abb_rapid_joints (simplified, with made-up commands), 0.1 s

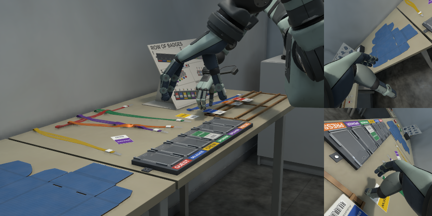R joints 149 46 -24 110 -16 -33 -104, 389 -358 54, -1 -1 -100, 40 92 -1, 45, tips 13 10 105, 19 67 105, 5 68 105, -9 34 55. L joints 155 2 -86 120 -71 -21 -35, 327 457 271, 0 0 -100, -100 0 0, 81, tips 13 10 103, 18 -89 104, 3 -90 105, -11 -90 102. Torso joints 665. Base. Camera 231 1182 427, 20 -95 -24, -98 -21 -2
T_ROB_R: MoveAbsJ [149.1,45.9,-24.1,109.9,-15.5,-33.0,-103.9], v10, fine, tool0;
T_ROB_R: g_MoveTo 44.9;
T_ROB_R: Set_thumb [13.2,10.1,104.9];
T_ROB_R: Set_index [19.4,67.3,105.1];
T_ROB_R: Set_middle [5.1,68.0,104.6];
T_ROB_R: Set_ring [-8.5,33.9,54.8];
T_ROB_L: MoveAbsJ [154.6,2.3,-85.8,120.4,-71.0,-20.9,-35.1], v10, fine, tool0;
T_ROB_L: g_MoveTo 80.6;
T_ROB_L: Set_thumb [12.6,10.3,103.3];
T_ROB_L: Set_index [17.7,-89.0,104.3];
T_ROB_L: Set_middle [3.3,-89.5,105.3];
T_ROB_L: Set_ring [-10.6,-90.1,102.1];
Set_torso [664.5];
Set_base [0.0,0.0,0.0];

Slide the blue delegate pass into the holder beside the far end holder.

T_ROB_R: MoveAbsJ [149.2,50.3,-28.7,101.2,-18.0,-40.7,-106.0], v400, fine, tool0;
T_ROB_R: g_MoveTo 43.6;
T_ROB_R: Set_thumb [12.9,10.2,104.8];
T_ROB_R: Set_index [19.7,68.7,105.4];
T_ROB_R: Set_middle [5.1,69.2,105.3];
T_ROB_R: Set_ring [-8.5,33.8,54.7];
